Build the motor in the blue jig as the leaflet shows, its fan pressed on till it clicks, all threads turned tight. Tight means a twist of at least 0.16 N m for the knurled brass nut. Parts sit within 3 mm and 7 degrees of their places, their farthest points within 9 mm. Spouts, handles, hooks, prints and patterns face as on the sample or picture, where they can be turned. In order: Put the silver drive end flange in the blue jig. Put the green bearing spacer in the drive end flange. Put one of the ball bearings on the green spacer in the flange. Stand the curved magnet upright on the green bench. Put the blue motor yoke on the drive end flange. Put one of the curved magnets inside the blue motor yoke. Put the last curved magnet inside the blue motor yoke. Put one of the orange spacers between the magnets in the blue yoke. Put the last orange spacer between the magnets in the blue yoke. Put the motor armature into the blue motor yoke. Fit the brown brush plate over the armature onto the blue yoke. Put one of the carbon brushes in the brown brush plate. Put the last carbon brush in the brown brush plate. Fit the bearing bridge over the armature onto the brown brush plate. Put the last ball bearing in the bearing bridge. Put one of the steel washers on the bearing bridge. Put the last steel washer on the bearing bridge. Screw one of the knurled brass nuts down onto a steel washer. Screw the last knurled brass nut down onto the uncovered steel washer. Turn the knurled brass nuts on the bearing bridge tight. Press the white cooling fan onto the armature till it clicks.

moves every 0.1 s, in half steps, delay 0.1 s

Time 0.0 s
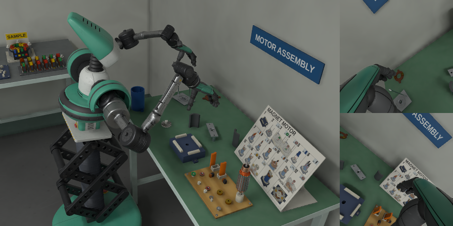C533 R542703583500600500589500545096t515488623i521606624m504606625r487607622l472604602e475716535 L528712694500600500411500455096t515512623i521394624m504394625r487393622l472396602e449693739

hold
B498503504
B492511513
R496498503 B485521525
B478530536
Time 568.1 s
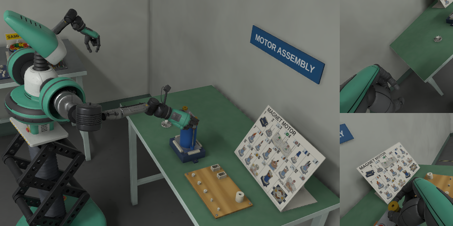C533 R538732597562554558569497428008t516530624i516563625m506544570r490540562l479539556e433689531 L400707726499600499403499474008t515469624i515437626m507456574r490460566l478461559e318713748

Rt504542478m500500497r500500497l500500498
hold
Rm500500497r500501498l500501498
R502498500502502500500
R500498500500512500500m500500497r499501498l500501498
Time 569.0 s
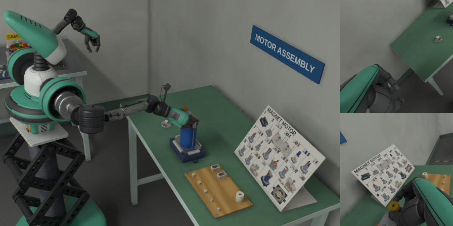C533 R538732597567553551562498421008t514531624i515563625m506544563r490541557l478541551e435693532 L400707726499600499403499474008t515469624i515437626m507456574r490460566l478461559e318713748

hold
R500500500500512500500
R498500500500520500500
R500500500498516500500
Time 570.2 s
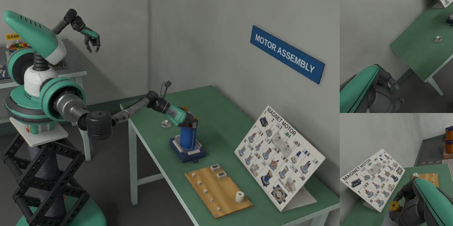C533 R538732598576553538545499411007t512532623i516564625m506545563r490543556l478542551e441701534 L400707726499600499403499474008t515469624i515437626m507456574r490460566l478461559e318713748

hold
Rt510539480
Rt508531487i506466484
Rt502511497i501488497
R502500498500500498500t499500500i500501500
Rt500499500i501502500
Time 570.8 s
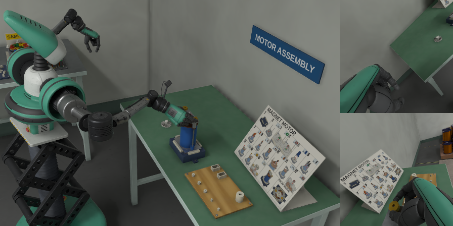C533 R538732598576554536544498410008t512531624i515564626m506545562r490543556l478542551e442703535 L400707726499600499403499474008t515469624i515437626m507456574r490460566l478461559e318713748

Ri500502500
Rt500499499i500502500
Rt501495500i500505500m500500502r500499501l500499501
Rt502493500m500499506r500499502
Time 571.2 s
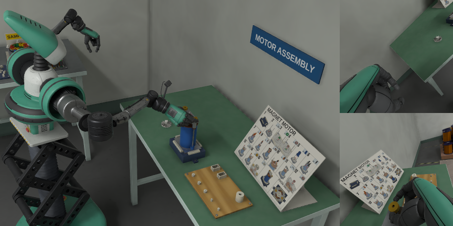C533 R538732597577553536544498410013t512528624i516567626m506545562r490543556l478542551e442702535 L400707726499600499403499474008t515469624i515437626m507456574r490460566l478461559e318713748

Rt503494501i500502500m500498507r500498506l501498505
Rt502498501i499500500m500499507r500499504l501499504
Rt501501500m500500505l501499506
Rm500500502r500498503
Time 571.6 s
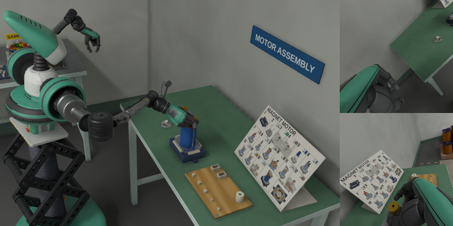C533 R538732597577553536544498410020t514521625i516571626m506543570r490541561l478540555e442702535 L400707726499600499403499474008t515469624i515437626m507456574r490460566l478461559e318713748

Rm500500502r500498503l500499503
Rr500499503
Rm500501502l500500501
Rr500501501
Rr500501501
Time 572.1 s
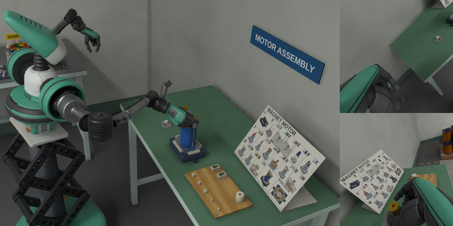C533 R538732597577553536544498410019t515523624i515571626m507543574r490539565l478539559e442702535 L400707726499600499403499474008t515469624i515437626m507456574r490460566l478461559e318713748

R500498498498498502500r500501501
R502490498494488511500
R506480497489474518500
R506472497485464525500e478456490
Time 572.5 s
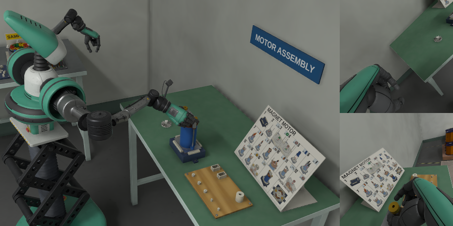C533 R538731597571558539550498413019t515523624i515571626m507544574r490540566l478539560e441701534 L400707726499600499403499474008t515469624i515437626m507456574r490460566l478461559e318713748

R506472497479458529500
R506472499473452528500
R509474502467450527500
R507480507464450525500
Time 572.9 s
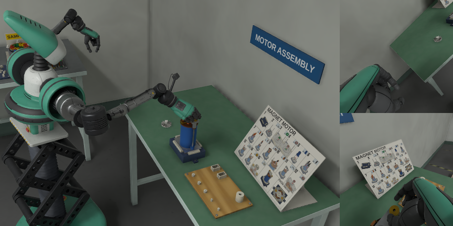C533 R539726597543578546575498433019t515523624i515571626m507544574r490540566l478539560e438694533 L400707726499600499403499474008t515469624i515437626m507456574r490460566l478461559e318713748

R506488511463452521500
R505490513459450518500e561616551
R502494520452442515500e568618578
R496494533445436511500
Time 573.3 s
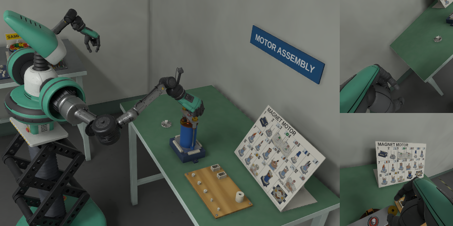C533 R539724599513594531594499465019t515523624i515571626m507544574r490540566l478539560e447709539 L400707726499600499403499474008t515469624i515437626m507456574r490460566l478461559e318712748

R492494540442434505500
R486494542440434497500
R481496540441434491500
R479500539442434485500
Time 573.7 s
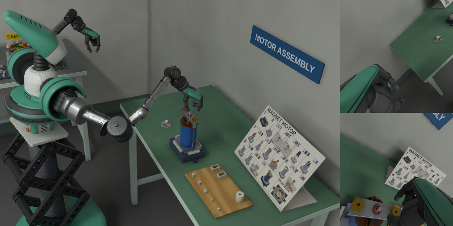C533 R536724605502600492599499514019t515523624i515571626m507544574r490540566l478539560e457719555 L400707726499600499403499474008t515469624i515437626m507456574r490460566l478461559e318712748

R479504537445434478500
R476506535450434473500
R474506532455436468500
R473506530461438465500
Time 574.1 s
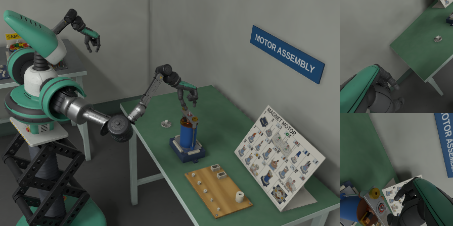C533 R533725612530587461580500559019t515523624i515571626m507544574r490540566l478539560e458719556 L400707726499600499403499474008t515469624i515437626m507456574r490460566l478461559e318712748

R474508525466440462500
R478510521474444460500
R479514518480446461500
R480518514484450462500
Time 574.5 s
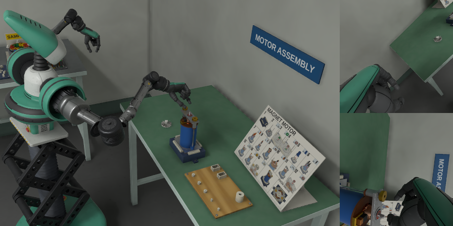C533 R530725618569562462548500588019t515523624i515571626m507544574r490540566l478539560e450714544 L400707726499600499403499474008t515469624i515437626m507456574r490460566l478461559e318712748

R484518511489454463500
R489516506493458467500
R492516502496462470500
R494514499498472480500
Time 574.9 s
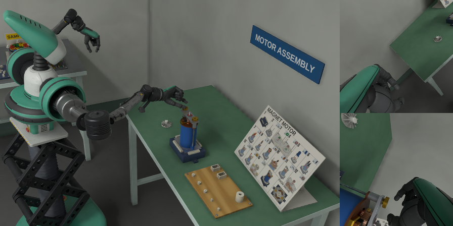C533 R527728621591538485516501599019t515523624i515571626m507544574r490540566l478539560e440700533 L400707726499600499403499474008t515469624i515437626m507456574r490460566l478461559e318712748

hold
hold
R502498500500500500500
hold
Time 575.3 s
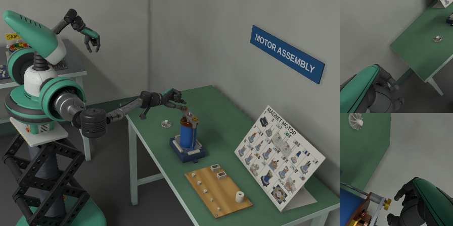C533 R527729622595532493507502600019t515523624i515571626m507544574r490540566l478539560e436696531 L400707726499600499403499474008t515469624i515437626m507456574r490460566l478461559e318712748

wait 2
R502508500
R502514500502500500500
R502518502
R500516502
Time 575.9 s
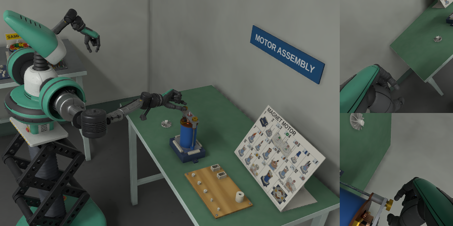C533 R527731622595532493507501600019t515523624i515571626m507544574r490540566l478539560e437697532 L400707726499600499403499474008t515469624i515437626m507456574r490460566l478461559e318712748

R500510500
R500504500500500498500
hold
hold
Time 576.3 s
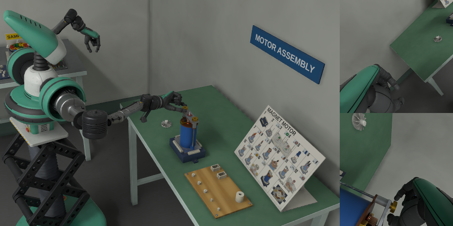C533 R528733622595531493507501600019t515523624i515571626m507544574r490540566l478539560e437698532 L400707726499600499403499474008t515469624i515437626m507456574r490460566l478461559e318712748

R498498498500500502500t500502500i500496499
Rt500504500i500493499
Ri500494500
Rt500504500
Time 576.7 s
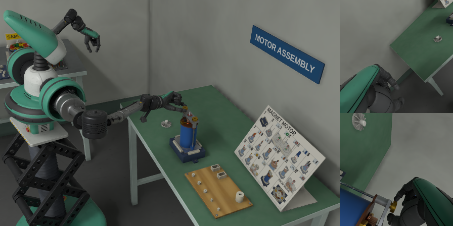C533 R527733621595532493507501600015t515525624i515567625m507544574r490540566l478539560e437698532 L400707726499600499403499474008t515469624i515437626m507456574r490460566l478461559e318712748

Rt500503500i500501500
Rt500501500
Rt501514496i502483495m500500499r500500499l501500499
Rt503530488i505468486m500500497r500500497l501500497
Rt506540480i509459478
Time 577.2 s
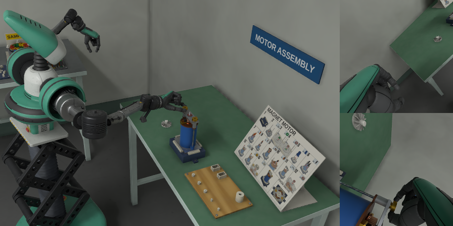C533 R527733621595532493507501600010t515529624i515565625m507544574r490540566l479539559e437698532 L400707726499600499403499474008t515469624i515437626m507456574r490460566l478461559e318712748

R500500500t505540480m500500497r500500497l501500497
Rm500500497r500500497
Rm500500497r500500497l500500498
R500500502500504500500m500500497r500500497l500500498
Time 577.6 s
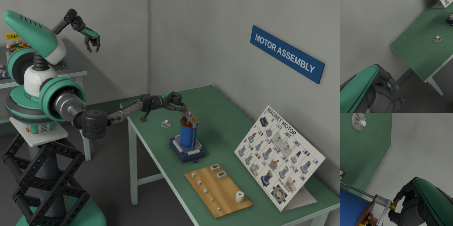C533 R527733621595532493507501600008t515530624i515563625m507544570r490540562l479539556e437698532 L400707726499600499403499474008t515469624i515437626m507456574r490460566l478461559e318712748

R501498504498520500500
R502498508498536500500m500500497r500501497l500501498
R504498509500546500500
R503498507500544500500m500500497l500501498
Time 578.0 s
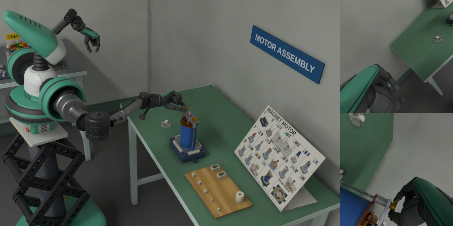C533 R528733622593532480520501598008t515530624i515563625m507544567r491540558l479540553e441703534 L400707726499600499403499474008t515469624i515437626m507456574r490460566l478461559e318712748

R503498506500528500500
Rm500501498r499501499l500501499
hold
hold
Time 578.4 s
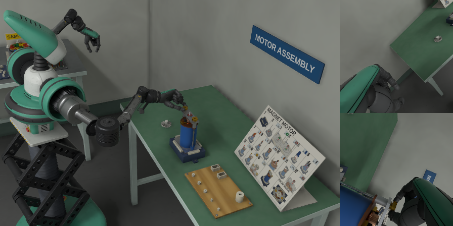C533 R528733622586532461540501591008t515530624i515563625m507544564r490541557l478541552e447712540 L400707726499600499403499474008t515469624i515437626m507456574r490460566l478461559e318712748

Rr500502499
R502498502498512498500
R505498505498532498500
R507496507500546500500
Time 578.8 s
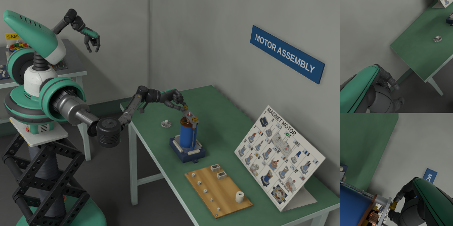C533 R528733622584531456546501589009t515530624i515563625m507545563r490543556l478541551e448714541 L400707726499600499403499474008t515469624i515437626m507456574r490460566l478461559e318712748

R510496508500552500500e545568593
R510496508500554498500
R509496506500554498500
R511494506500554500500
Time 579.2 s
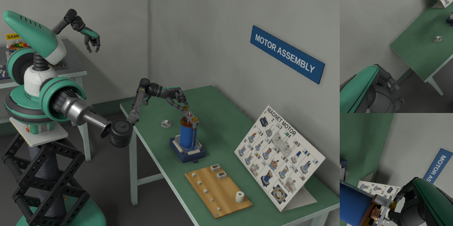C533 R528733622562532428576501565009t516530624i515563625m507545563r490543556l478541551e457728559 L400707726499600499403499474008t515469624i515437626m507456574r490460566l478461559e318713748

R513494506498554500500
R511494504498544498500
hold
R504494501500506498500
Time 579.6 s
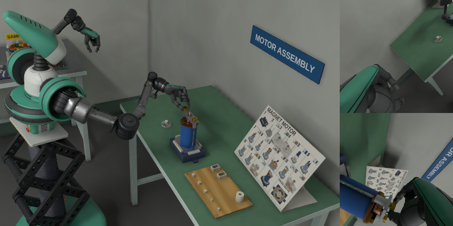C533 R528733623534532412593502536009t516529624i515562625m507545563r490543556l478541551e462733579 L400707726499600499403499474008t515469624i515437626m507456574r490460566l478461559e318712748

R502494500
hold
R506494501502510498500
R511492502502530498500
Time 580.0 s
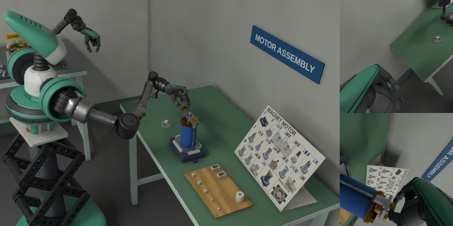C533 R528733623533532411594502535009t516529624i515562625m507545563r490543556l478541551e462733581 L400707726499600499403499474008t515469624i515437626m507456574r490460566l478461559e318712748

R513488504501546496500e491526600
R515490501500554498500e472546628
R514496497500556500500e468524630
R513496495498554498500t502542478i507464479l500501500e476482617
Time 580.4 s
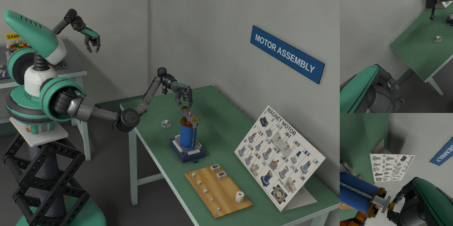C533 R529733623501533406600502502009t517528624i516560624m507545563r490543556l478541551e460738599 L400707726499600499403499474008t515469624i515437626m507456574r490460566l478461559e318712748

R513496493498546498500e483456593
R509496494498532498500e490450565
R507496495498524498500e496448544
R507494495500522498500e497436539
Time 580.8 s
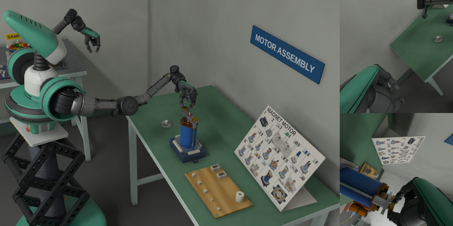C533 R529733623473532409596501472009t517528624i517560624m507545563r490543556l478542551e456732620 L400707726499600499403499474008t515469624i515437626m507456574r490460566l478461559e318712748

R509494494500520498500
R505494493500516498500i506465480
R501494494
hold
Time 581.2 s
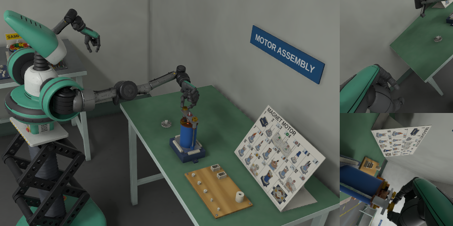C533 R529733623461531413591501460009t516528624i517559624m507545563r490543556l478542551e455715629 L400707726499600499403499474008t515469624i515437626m507456574r490460566l478461559e318712748

R501494494
hold
hold
Rt501526491i503480492
Rt500502500i500498500
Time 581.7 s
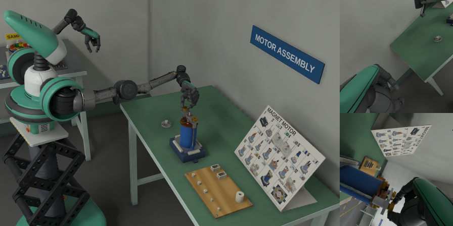C533 R529733623461531413591501460009t516528624i517559624m507545563r490543556l478542551e455714629 L400707726499600499403499474008t515469624i515437626m507456574r490460566l478461559e318713748

Rt500499500i499501500
Rt500499499i499501499
Rt500499499i500501499
Rt499499500i500502500
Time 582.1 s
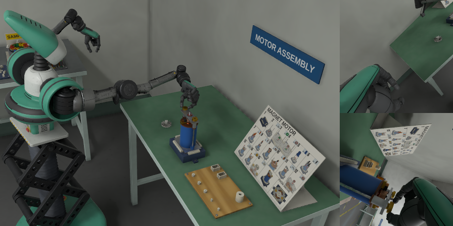C533 R529733623461532413591501459014t517525624i517562624m507545563r490543556l478542551e455714629 L400707726499600499403499474008t515469624i515437626m507456574r490460566l478461559e318712748

Rt499495500i499507501m500499504r500499502l500499501
Rt499497500i499508501m500498507r500498506l501498505
Rt499499500i499505501m500498507r500499504l500499503
Rt499502500m499500506r500497504l501499505
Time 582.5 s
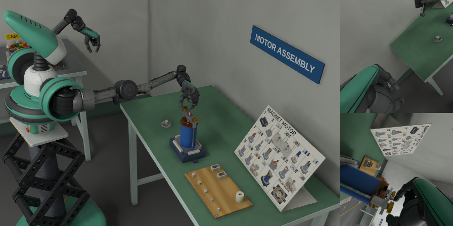C533 R529733622461532413591501459020t516521624i516569625m507543568r490541560l478540554e455714629 L400707726499600499403499474008t515469624i515437626m507456574r490460566l478461559e318713748

Rm499501504r500498504l500500503
Rm500500502l500500502
Rm500500502r500500502l500500502
Rr500500502
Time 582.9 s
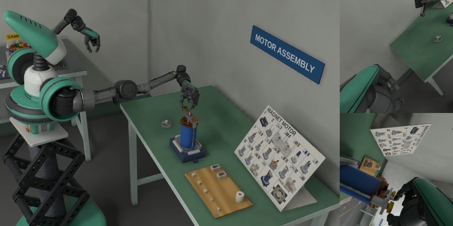C533 R529733622461532413591501459018t515523624i516570626m506543573r490539564l478540558e455714629 L400707726499600499403499474008t515469624i515437626m507456574r490460566l478461559e318713748

R500500502
R501504514500488502500r500501501l501499501e497546496
R495504505500484500500r500501501e492606481
R491506487500486500500
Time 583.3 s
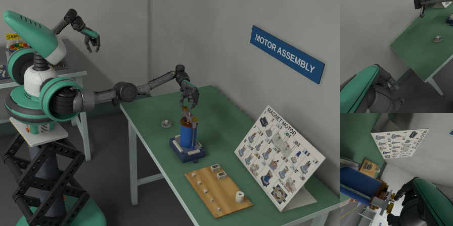C533 R530733625466532411594501465018t515523624i516570626m506543574r490540566l479540559e455717629 L400707726499600499403499474008t515469624i515437626m507456574r490460566l478461559e318712748

R491504485500484500500
R491506496500480500500
R489506498500472500500
R490502500500460500500e475582464
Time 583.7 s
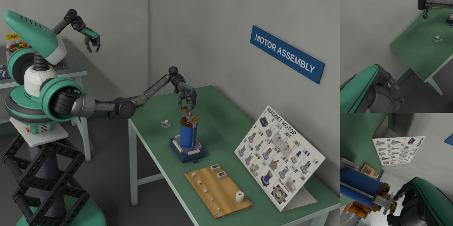C533 R529735623479532408597501478018t515523624i516570626m506543574r490540566l479539560e453736623 L400707726499600499403499474008t515469624i515437626m507456574r490460566l478461559e318713748

R488500500500450500500
R487500498500446500500
R489498496500444500500e461572448
R489498494500444500500
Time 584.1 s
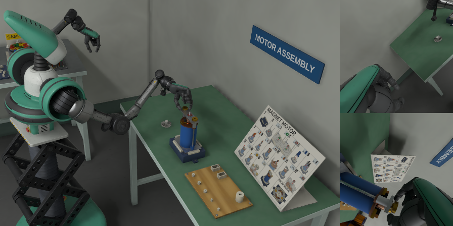C533 R528735623514532406599502515018t515523624i516570626m506543574r490540566l479539560e446754614 L400707726499600499403499474008t515469624i515437626m507456574r490460566l478461559e318713748

R489498494500446498500
R491498494502446498500
R493498493502456500500
R495496495500478500500
